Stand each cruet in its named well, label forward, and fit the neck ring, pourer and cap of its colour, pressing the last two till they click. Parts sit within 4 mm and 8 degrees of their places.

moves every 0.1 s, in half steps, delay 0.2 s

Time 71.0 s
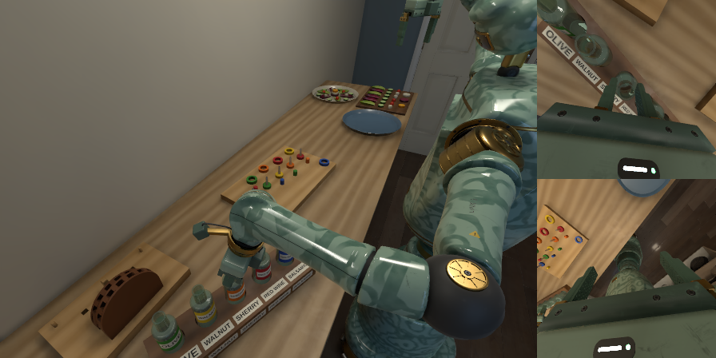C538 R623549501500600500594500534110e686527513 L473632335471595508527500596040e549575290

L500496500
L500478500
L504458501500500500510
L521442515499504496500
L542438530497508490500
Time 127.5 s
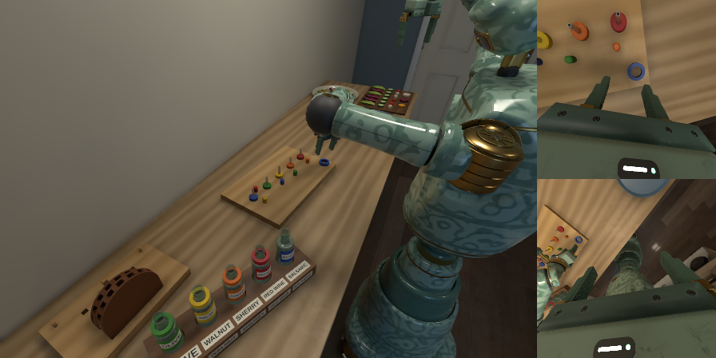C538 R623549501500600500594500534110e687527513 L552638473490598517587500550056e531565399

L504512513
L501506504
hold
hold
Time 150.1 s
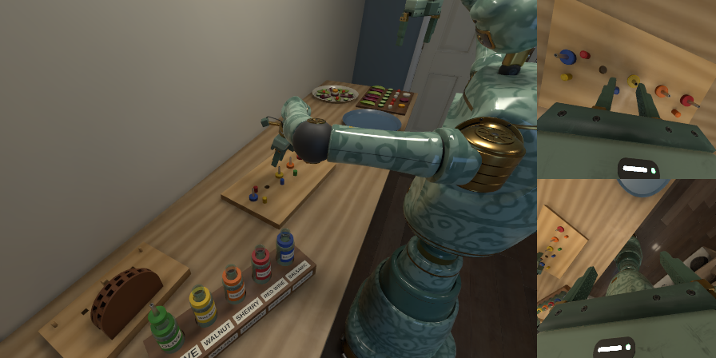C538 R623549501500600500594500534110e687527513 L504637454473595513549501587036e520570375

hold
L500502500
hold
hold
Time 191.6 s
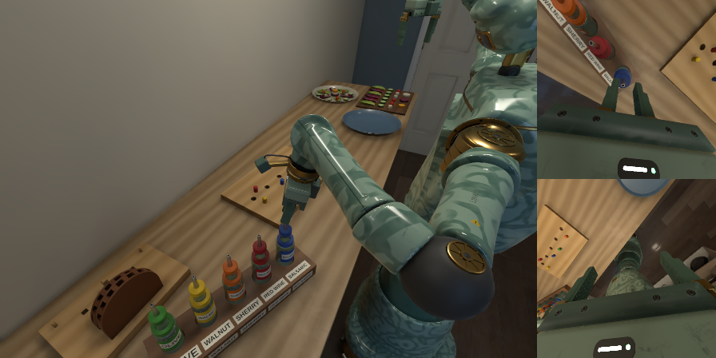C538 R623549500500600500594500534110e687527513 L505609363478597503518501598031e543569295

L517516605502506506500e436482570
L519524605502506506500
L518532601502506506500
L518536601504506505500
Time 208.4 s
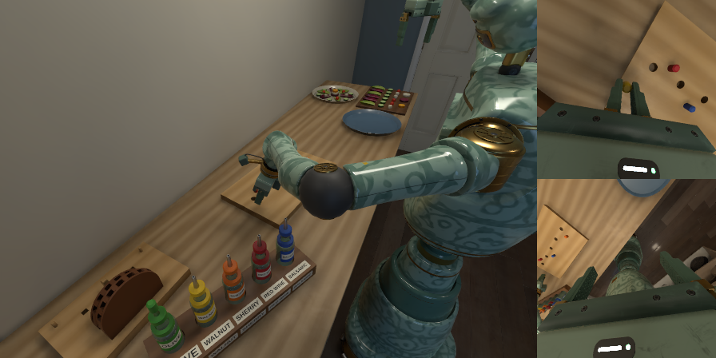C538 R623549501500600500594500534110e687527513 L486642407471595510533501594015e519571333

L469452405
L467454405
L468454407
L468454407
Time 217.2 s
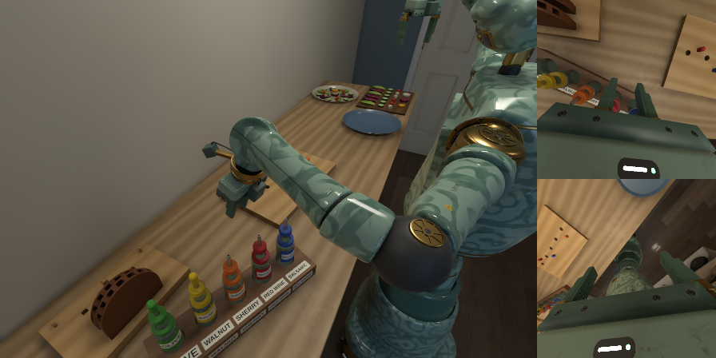C538 R623549501500600500594500534110e687527513 L477609366475595518561501579032e537568301

L550524596502518499500
L550524596502518499500
L552524596500518500500
L552526598500518500500
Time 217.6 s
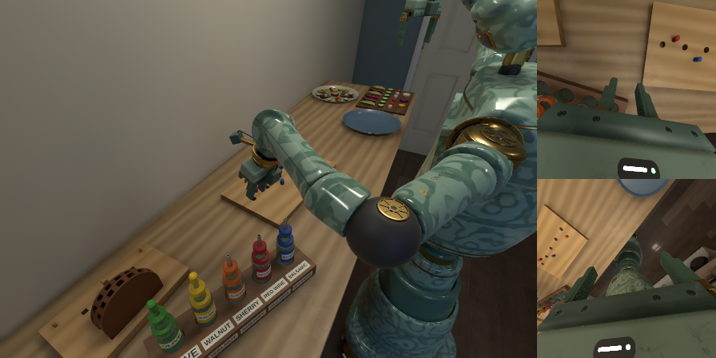C538 R623549501500600500594500534110e687526513 L488614387478595521571501570032e530567309

L550526598500518500500e466496572
L550524596502518499500
L550522596502518499500
L552524596499518498500
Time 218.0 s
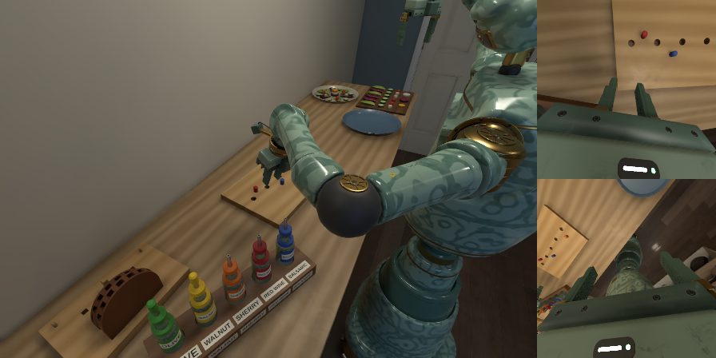C538 R623549501500600500594500534110e687526513 L499620408481595524580501560032e523567323

L551524594500518500500
L550524596502518499500
L550524596502518499500
L552524596502518499500
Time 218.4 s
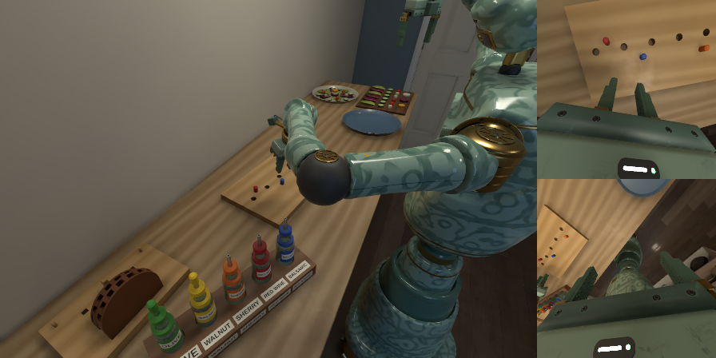C538 R623549501500600500594500534110e687526513 L510625428485595526587501549032e518568342

L552526596500518500500
L549526594501518502500
L549528594502518501500
L549530594502518499500
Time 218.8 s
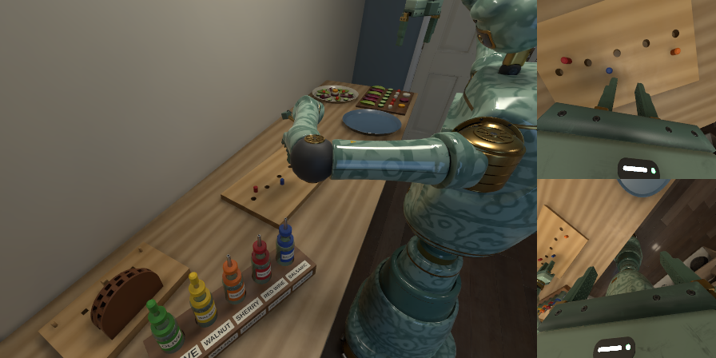C538 R623549501500600500594500534110e687526513 L522632451489596527594500535032e518572367

L546530591500518500500
L541530582501516502500
L535530567502514501500
L523526545
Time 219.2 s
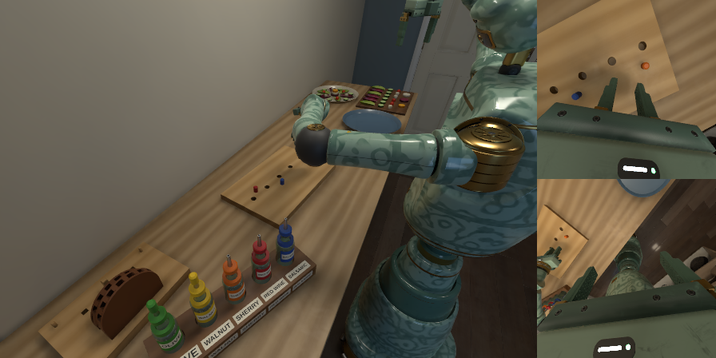C538 R623549501500600500594500534110e687526513 L531638469493596528597500524032e523576382

L511518524
L502512508
L501506502
hold
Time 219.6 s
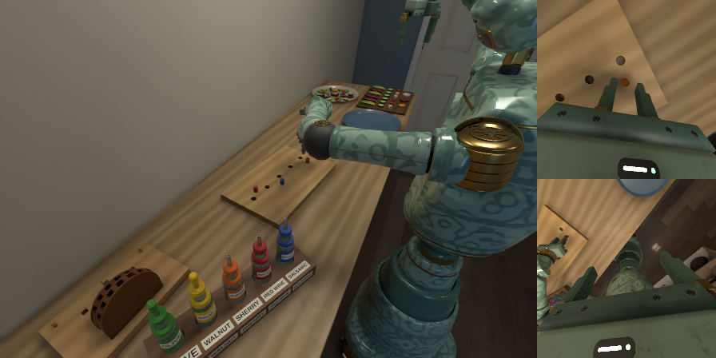C538 R623549501500600500594500534110e687526513 L537643480494595530598500518032e528580393

hold
hold
L499512498
L499526498500500500497
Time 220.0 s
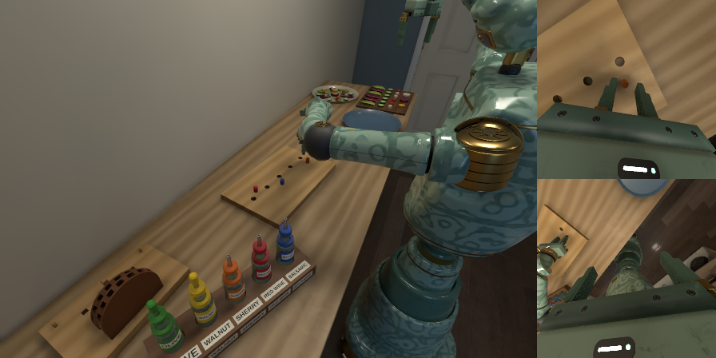C538 R623549501500600500594500534110e687526513 L537644480494595530598500518032e528581393

L499538498
L499540498
L499530498
L499518498
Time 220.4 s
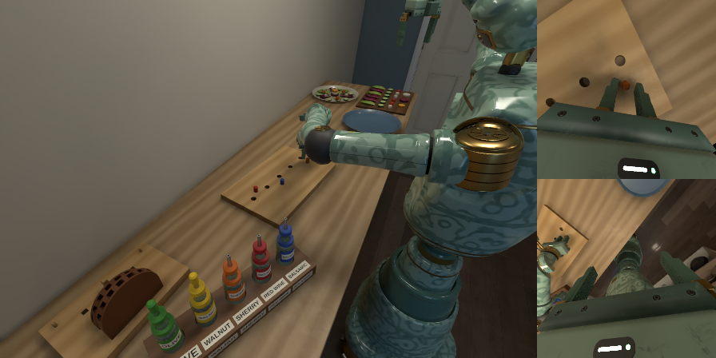C538 R623549501500600500594500534110e687526513 L537650480494595530598500518029e529583393

L499508498
L502504499
L500502500
hold
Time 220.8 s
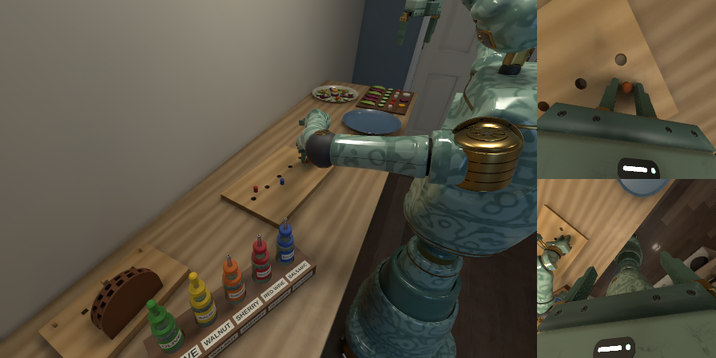C538 R623549501500600500594500534110e687526513 L537654480494595530598500518029e530586393

hold
L501498498500500500471
hold
hold
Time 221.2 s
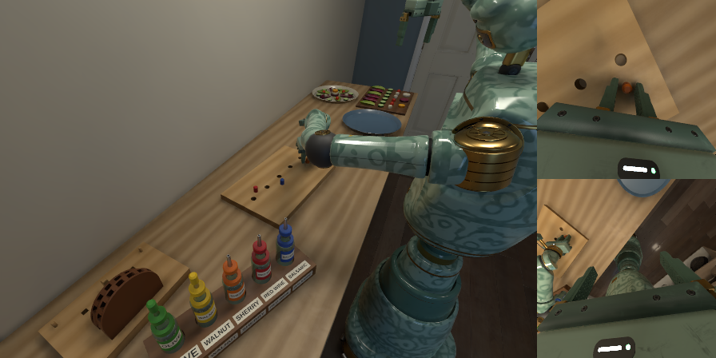C538 R623549501500600500594500534110e687526513 L537654480494595530598500518029e530586393

L500500500
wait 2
L497482490
L492462477
L478454450
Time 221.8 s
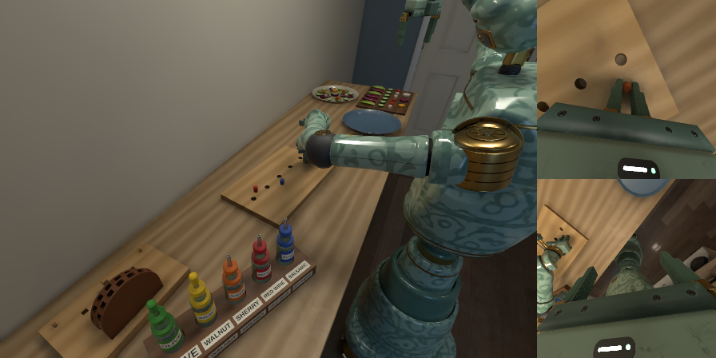C538 R623549501500600500594500534110e687526513 L537654480494595530598500518015e530586393

L466454422
L460458407
L458462402
L458464402
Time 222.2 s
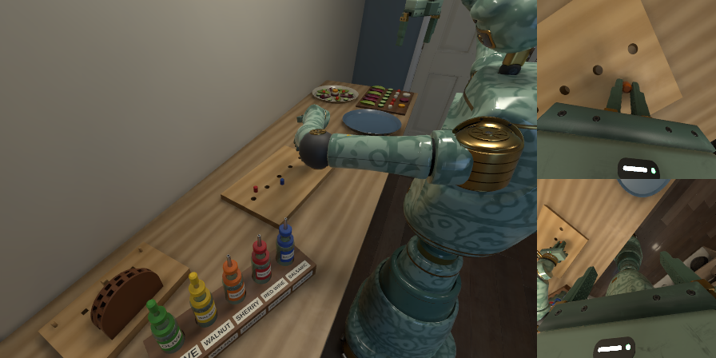C538 R623549501500600500594500534110e687527513 L532646470494595530598501518015e523581383

L458466402
L458464400
L458466400
L458468400
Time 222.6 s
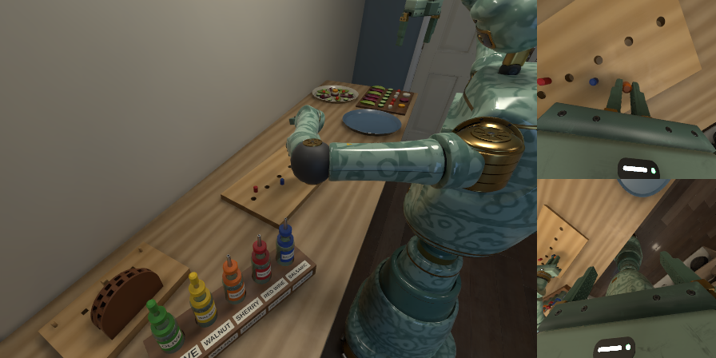C538 R623549501500600500594500534110e687527513 L523638450494595530598500518015e517575361

L456468400
L456468402
L456468400
L458468400
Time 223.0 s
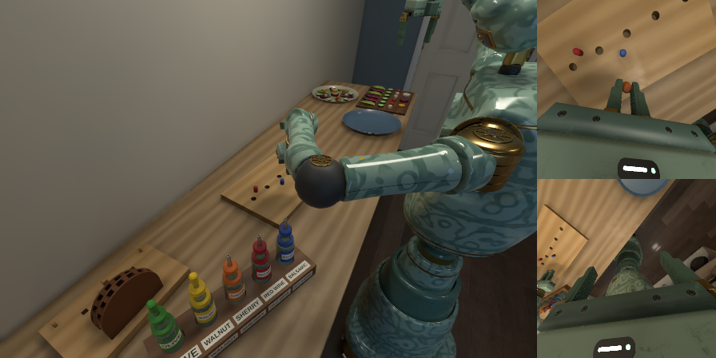C538 R623549501500600500594500534110e687527513 L514631428494595530598500518015e518571339

L458468400
L456468400
L456466400
L457468398
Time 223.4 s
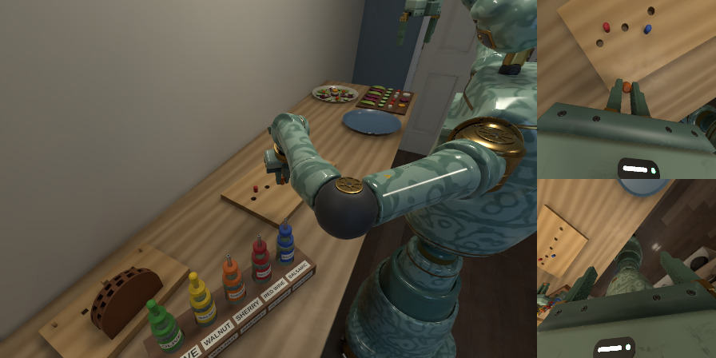C538 R623549501500600500594500534110e687527513 L505624407495595530598500518015e524569320

L458468400
L456468402
L456468402
L458470400
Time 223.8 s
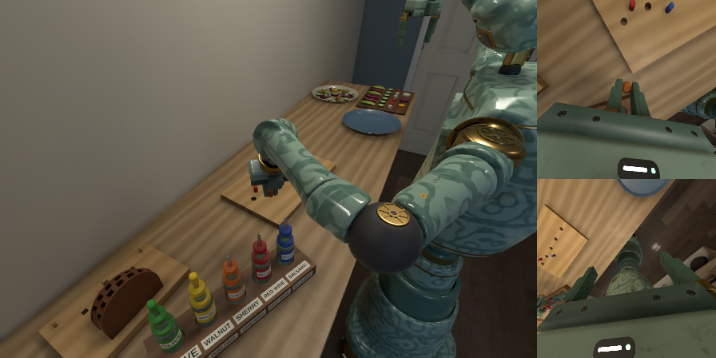C538 R623549501500600500594500534110e687527513 L494616383495595531598499518015e535568303

L457470398
L458470400
L456472400
L458476402
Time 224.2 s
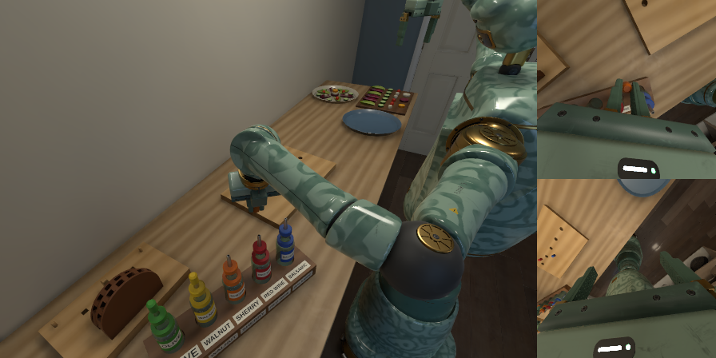C538 R623549501500600500594500534110e687527513 L486610365496595531598499518015e540568298

L459482405
L465490420
L475500439496500501500
L484510465
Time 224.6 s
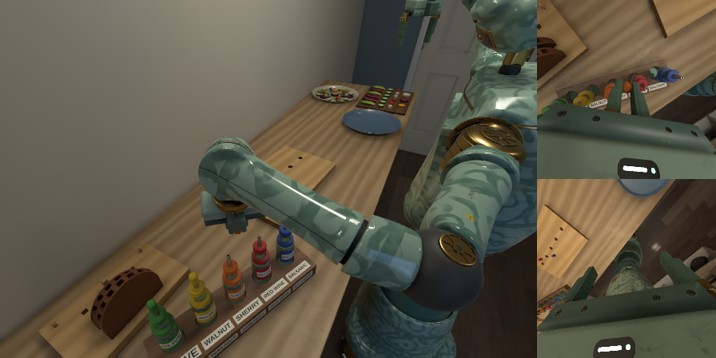C538 R623549501500600500594500534110e687527513 L477605344496595532598499517015e543568295

L494518487
L499518498
L500514500
L500510500
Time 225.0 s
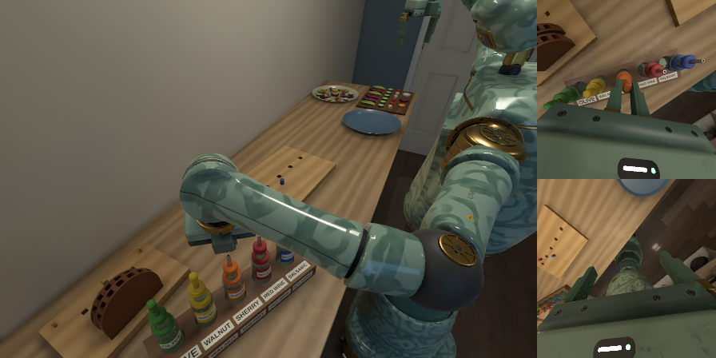C538 R623549501500600500594500534110e687527513 L473607336495595530598499517015e543568295

hold
hold
hold
hold
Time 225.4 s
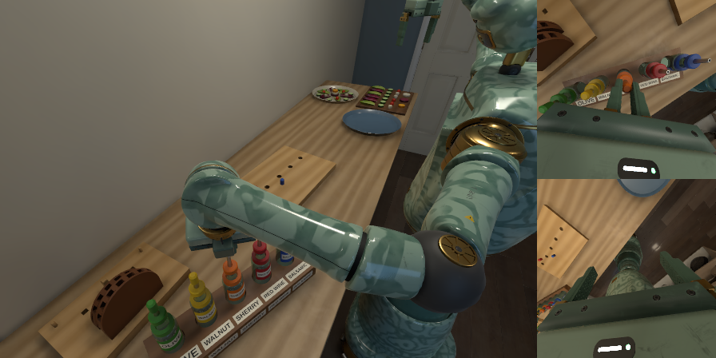C538 R623549501500600500594500534110e687526513 L473609336495595530598499517015e543569295

L500504500502500499500
L502508499
L502508499
L500506500
L500506500
L500508500
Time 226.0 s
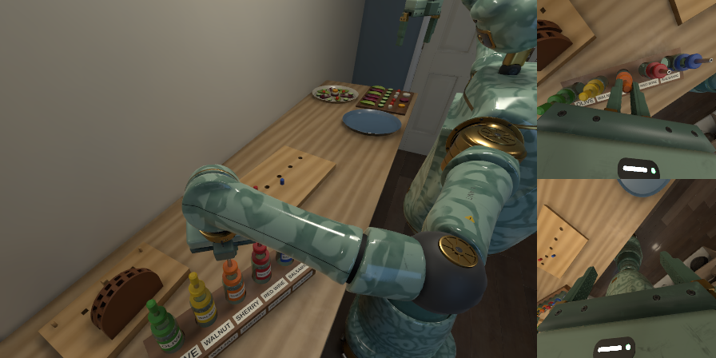C538 R623549501500600500594500534110e687526513 L473611336496595531598499517015e543569294

hold
hold
hold
L502510499
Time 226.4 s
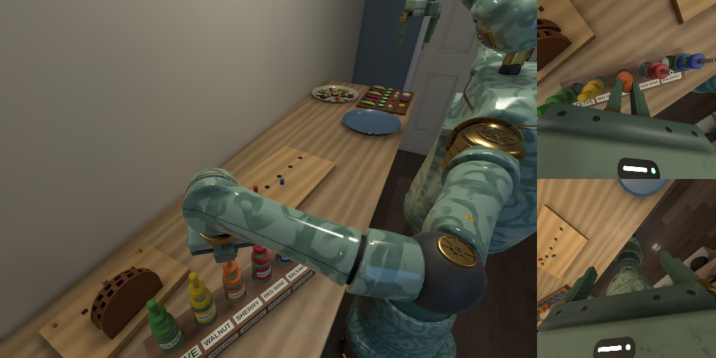C538 R623549501500600500594500534110e687526513 L473612336496595531598499517015e543569294

L502520499
L500524500
L500522500
L501522498
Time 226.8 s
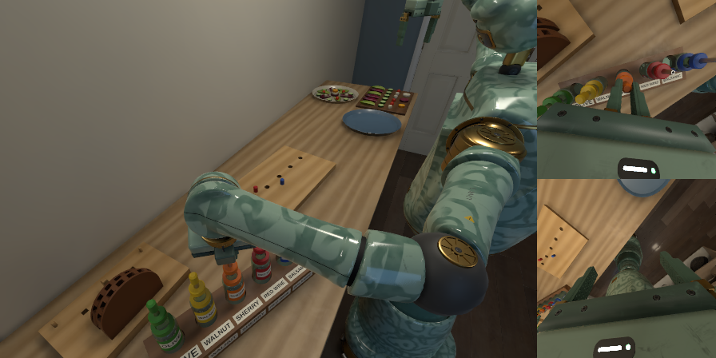C538 R623549501500600500594500534110e687526513 L473614336496595531598499517015e544569294

L499526498
hold
hold
hold
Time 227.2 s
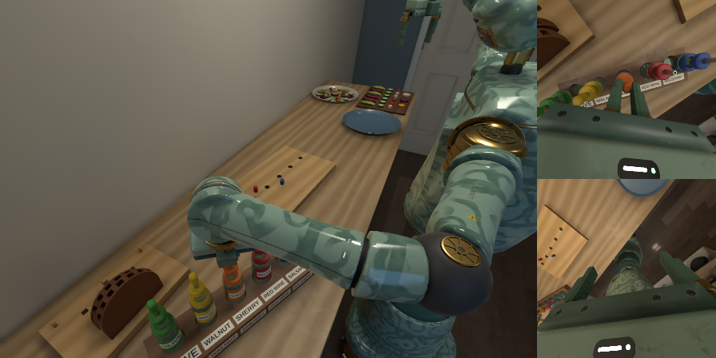C538 R624549501499600500594500534110e687526513 L473616336494595532598500517015e544569294

L499512498
L499504498498500499516
L499502498
hold
hold
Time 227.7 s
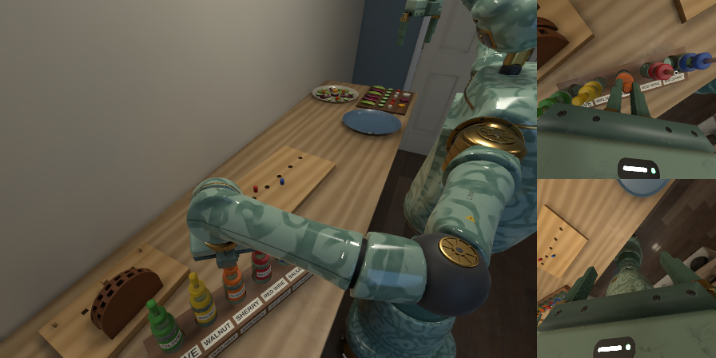C538 R623549501500600500594500534110e687527513 L473616336495595532598499517015e544569294

L502494499
L500478500
L499458504500498500500
L503448524500488500500
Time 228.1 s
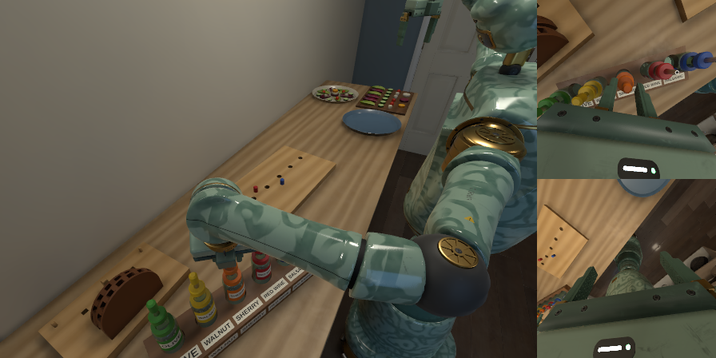C538 R623549501500600500594500534110e687526513 L473616336495595531598499517031e544569294

L505452548500476500500
L506476575500470500500
L507502593500468500500
L508522604502468499500
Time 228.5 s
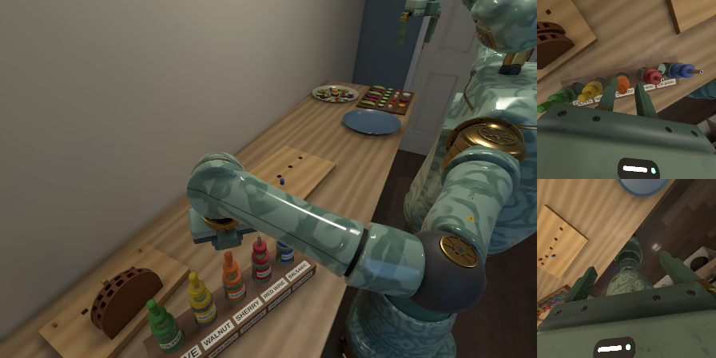C538 R623549500500600500594500534110e687526513 L474607341492595530596499526031e543568295

L510528603502468499500
L510532603502470499500
L509534601500470500500
L511538601500472500500e461502548
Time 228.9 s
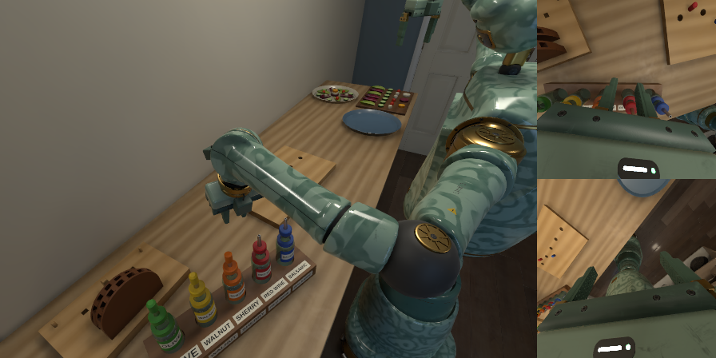C538 R623549501500600500594500534110e687526513 L475610361486595527588499548031e538569300

L511538601502472499500
L511536599502472499500
L510540597500472500500
L510540597500472500500
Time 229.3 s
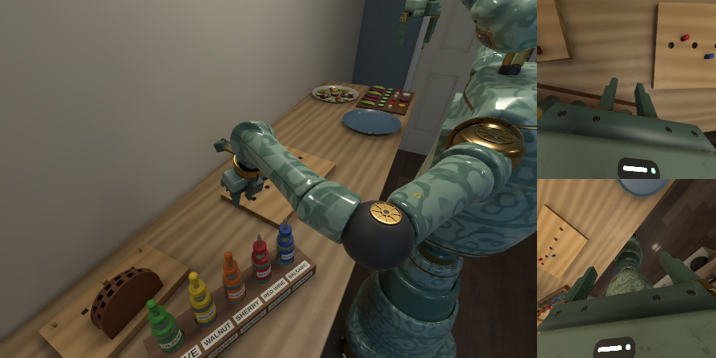C538 R623549501500600500594500534110e687526513 L478618383480595523575500566031e529569311

L510540597502472499500
L510540597502474501500
L510542597501472502500
L510544595500472500500
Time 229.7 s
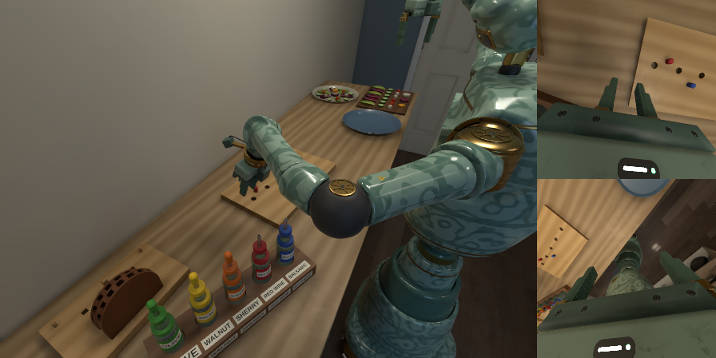C538 R623549501500600500594500534110e687526513 L480627404476595518560500580031e521573327

L511544592500472500500
L510544580500476500500
L508540566501480502500
L505532542501488502500
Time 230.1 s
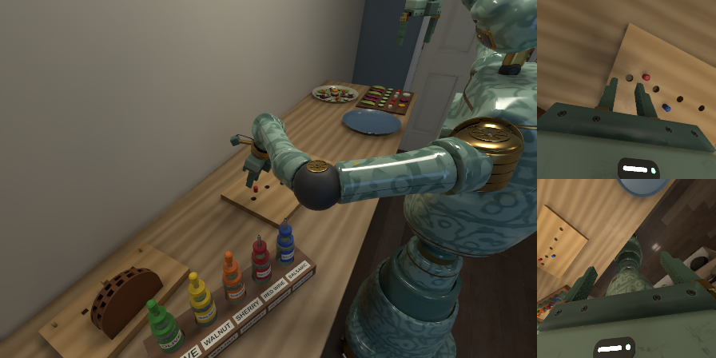C538 R623549501500600500594500534110e687526513 L482637427473595512540500592031e517579353

L502520522
L500512508
hold
hold
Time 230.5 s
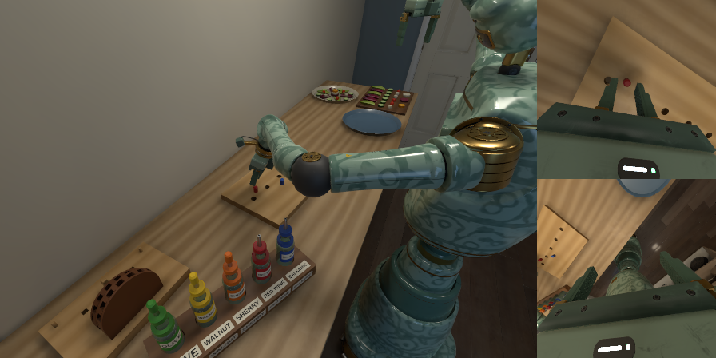C538 R623549501500600500594500534110e687526513 L483643435471595510533501594031e518582360

L499500498
hold
hold
L500498500
